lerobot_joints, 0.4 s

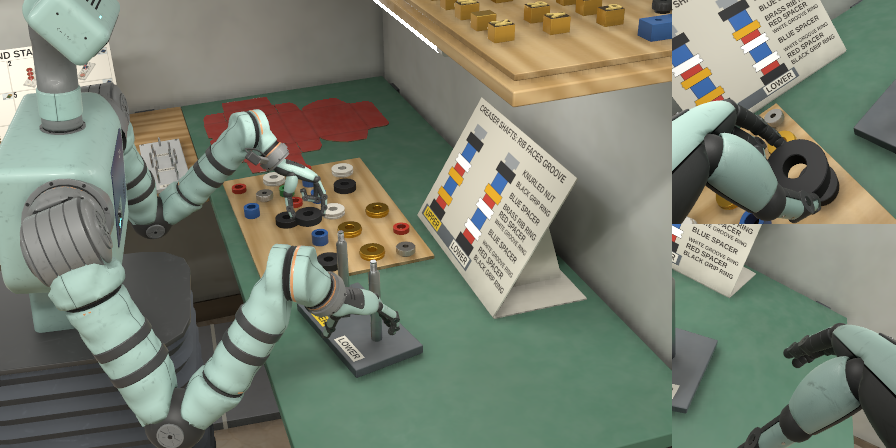R joints 21 13 11 129 77 -131 68, 440 -221 967, 0 34 -94, 100 0 0, 81, tips 13 -10 103, 18 89 104, 3 90 105. L joints 10 20 10 130 75 -114 60, 413 239 930, 0 -37 -93, -100 1 0, 30, tips 12 -11 105, 12 -69 105, 5 -37 56. Torso joints 272. Base. Camera 293 -1304 1765, 10 87 -49, 99 -15 -6
{"right_j1.pos": 20.6, "right_j2.pos": 13.3, "right_j3.pos": 10.9, "right_j4.pos": 128.7, "right_j5.pos": 77.3, "right_j6.pos": -130.7, "right_j7.pos": 68.4, "right_grip.pos": 100, "right_thumb_x.pos": 12.6, "right_thumb_y.pos": -10.3, "right_thumb_z.pos": 103.3, "right_index_x.pos": 17.8, "right_index_y.pos": 89.0, "right_index_z.pos": 104.3, "right_middle_x.pos": 3.4, "right_middle_y.pos": 89.6, "right_middle_z.pos": 105.3, "left_j1.pos": 9.6, "left_j2.pos": 19.7, "left_j3.pos": 10.0, "left_j4.pos": 130.3, "left_j5.pos": 75.4, "left_j6.pos": -114.3, "left_j7.pos": 59.6, "left_grip.pos": 37, "left_thumb_x.pos": 12.4, "left_thumb_y.pos": -10.9, "left_thumb_z.pos": 104.7, "left_index_x.pos": 12.4, "left_index_y.pos": -69.4, "left_index_z.pos": 105.3, "left_middle_x.pos": 5.1, "left_middle_y.pos": -36.7, "left_middle_z.pos": 56.3, "t1.pos": 271.6, "forward.pos": 0.0, "left.pos": 0.0, "turn_left.pos": 0.0}

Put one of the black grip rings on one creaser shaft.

{"right_j1.pos": 20.5, "right_j2.pos": 13.3, "right_j3.pos": 11.0, "right_j4.pos": 128.8, "right_j5.pos": 77.3, "right_j6.pos": -130.6, "right_j7.pos": 68.2, "right_grip.pos": 100, "right_thumb_x.pos": 12.6, "right_thumb_y.pos": -10.3, "right_thumb_z.pos": 103.3, "right_index_x.pos": 17.8, "right_index_y.pos": 89.0, "right_index_z.pos": 104.3, "right_middle_x.pos": 3.4, "right_middle_y.pos": 89.6, "right_middle_z.pos": 105.3, "left_j1.pos": 25.3, "left_j2.pos": 18.5, "left_j3.pos": -2.6, "left_j4.pos": 133.0, "left_j5.pos": 74.4, "left_j6.pos": -132.0, "left_j7.pos": 90.8, "left_grip.pos": 18, "left_thumb_x.pos": 13.4, "left_thumb_y.pos": -28.2, "left_thumb_z.pos": 102.4, "left_index_x.pos": 14.1, "left_index_y.pos": -52.4, "left_index_z.pos": 103.4, "left_middle_x.pos": 5.1, "left_middle_y.pos": -37.7, "left_middle_z.pos": 53.1, "t1.pos": 272.0, "forward.pos": 0.0, "left.pos": 0.0, "turn_left.pos": 0.0}
